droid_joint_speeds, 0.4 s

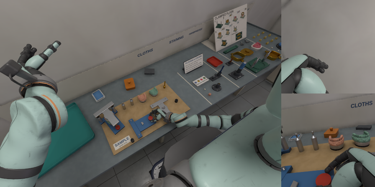R joints 7 15 -51 97 -14 -43 124, 387 36 42, 27 76 -60, 94 -34 -1, 19, tips 12 18 105, 12 61 105, 5 38 52. L joints 25 90 11 129 -153 60 -32, 459 315 643, 75 -64 17, -66 -73 19, 81, tips 13 10 103, 18 -89 104, 3 -89 105. Torso joints 395. Base. Camera 63 234 827, 54 -25 -80, -50 -86 -8

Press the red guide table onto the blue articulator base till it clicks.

[0.01, 0.01, 0.00, 0.06, 0.06, -0.06, -0.03, 0.86, 0.000, 0.014, 0.000, 0.000, -0.014, 0.000, 0.000, -0.003, 0.025, 0.00, 0.00, 0.00, 0.00, 0.00, 0.00, 0.00, 0.00, 0.000, 0.000, 0.000, 0.000, 0.000, 0.000, 0.000, 0.000, 0.000, 0.000, 0.000, 0.000, 0.000]
